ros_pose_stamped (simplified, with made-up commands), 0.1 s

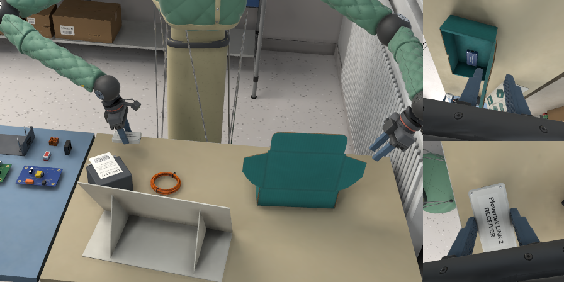R 513 -296 913, 3 26 -97, 99 -12 0, 51. L 864 469 1108, -8 -50 -87, 99 -10 -3, 34. Base. Camera 2065 -173 2147, -77 9 -63, 9 100 4
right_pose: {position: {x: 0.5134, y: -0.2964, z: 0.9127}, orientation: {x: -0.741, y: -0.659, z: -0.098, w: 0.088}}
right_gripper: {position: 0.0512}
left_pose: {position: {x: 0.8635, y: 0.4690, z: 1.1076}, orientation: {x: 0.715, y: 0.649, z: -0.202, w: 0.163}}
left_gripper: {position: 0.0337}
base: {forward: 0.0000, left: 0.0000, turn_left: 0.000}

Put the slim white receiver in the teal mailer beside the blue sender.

right_pose: {position: {x: 0.5138, y: -0.2918, z: 0.9215}, orientation: {x: -0.749, y: -0.649, z: -0.099, w: 0.087}}
right_gripper: {position: 0.0417}
left_pose: {position: {x: 0.8638, y: 0.4688, z: 1.1075}, orientation: {x: 0.715, y: 0.649, z: -0.202, w: 0.163}}
base: {forward: 0.0000, left: 0.0001, turn_left: 0.000}
